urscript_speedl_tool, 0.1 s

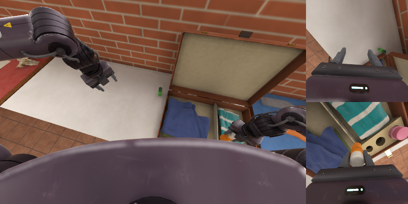R 421 575 106, 0 100 0, 66 0 -75, 39. L -222 399 324, 0 96 27, 75 -17 64, 69. Base. Camera 735, 0 87 49, 100 0 0

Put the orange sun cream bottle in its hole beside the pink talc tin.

speedl(in_tool([0.018, 0.188, 0.013, 0.01, -0.02, 0.58]), a=5) # right
rq_move(174) # right
speedl(in_tool([0.000, 0.000, 0.000, 0.00, 0.00, 0.00]), a=5) # left
rq_move(95) # left
set_base([0.000, 0.000, 0.00])
